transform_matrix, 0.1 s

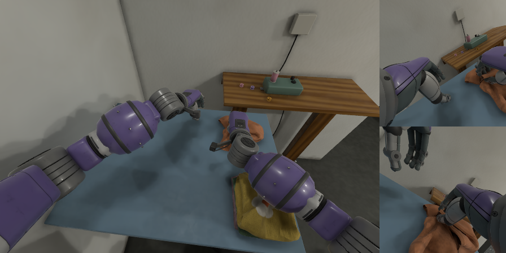R 628 -92 48, 57 -2 -82, 82 -4 57, 8, tips 15 33 124, 21 58 125, 4 55 126, -13 56 122. L 630 42 103, 26 -25 -93, -94 17 -31, 43, tips 15 -18 124, 21 -76 126, 4 -76 125, -13 -76 122. Base. Head 8 48. Camera 152 11 544, 66 9 -74, 14 -99 0
right matrix: 0.043 0.822 0.568 0.628 0.999 -0.036 -0.023 -0.092 0.001 0.569 -0.823 0.048; gripper: 0.008; thumb: 0.015 0.033 0.124; index: 0.021 0.058 0.125; middle: 0.004 0.055 0.126; ring: -0.013 0.056 0.122
left matrix: -0.233 -0.937 0.261 0.630 -0.953 0.167 -0.254 0.042 0.194 -0.308 -0.931 0.103; gripper: 0.043; thumb: 0.015 -0.018 0.124; index: 0.021 -0.076 0.126; middle: 0.004 -0.076 0.125; ring: -0.013 -0.076 0.122
base: 0.000 0.000 0.000
head: 0.139 0.836

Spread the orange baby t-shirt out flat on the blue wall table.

right matrix: 0.044 0.822 0.568 0.627 0.999 -0.037 -0.024 -0.092 0.001 0.568 -0.823 0.047; gripper: 0.000; thumb: 0.015 0.038 0.124; index: 0.021 0.053 0.125; middle: 0.004 0.049 0.126; ring: -0.013 0.050 0.122
left thumb: 0.015 -0.017 0.124; index: 0.021 -0.077 0.126; middle: 0.004 -0.076 0.126
